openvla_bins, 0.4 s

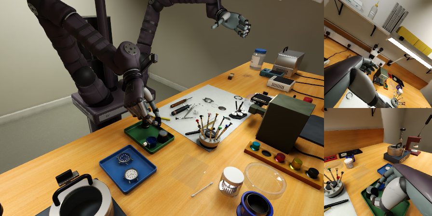R -19 38 604, 54 79 30, -25 49 -84, 5, tips 15 26 139, 14 58 140, 7 35 72, -9 33 63, -23 34 56. L 291 -347 784, -37 73 -57, -92 -22 31, 114, tips 15 24 137, 21 -109 141, 4 -109 141, -13 -110 136, -28 -111 118. Camera 418, 4 -85 -52

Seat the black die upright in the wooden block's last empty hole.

181 115 82 120 121 125 0 128 129 128 128 127 128 128 129 125 128 129 125 128 129 126 128 128 128 128 128 128 255 128 128 128 128 128 128 128 128 128 128 128 128 128 128 128
